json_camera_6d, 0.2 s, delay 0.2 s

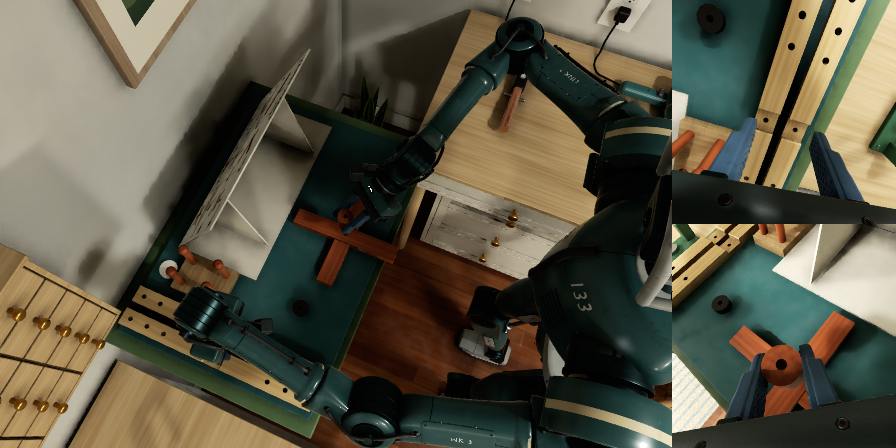R 16 -8 1081, -62 55 55, -44 -83 34, 30. L -195 212 964, 3 39 92, -29 88 -37, 52. Base. Camera 1117, -2 -37 -93
{"right": {"position": [0.016, -0.008, 1.081], "rotation": [-0.650, 0.030, -0.760, -0.438, -0.832, 0.342], "gripper": 0.030}, "left": {"position": [-0.195, 0.212, 0.964], "rotation": [0.955, 0.261, -0.140, -0.295, 0.881, -0.369], "gripper": 0.052}, "base": [0.000, 0.000, 0.000]}

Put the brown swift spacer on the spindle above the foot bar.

{"right": {"position": [0.017, -0.006, 1.085], "rotation": [-0.649, 0.029, -0.760, -0.438, -0.832, 0.342], "gripper": 0.000}, "left": {"position": [-0.195, 0.211, 0.964], "rotation": [0.955, 0.261, -0.140, -0.295, 0.881, -0.369], "gripper": 0.052}, "base": [0.000, 0.000, 0.000]}
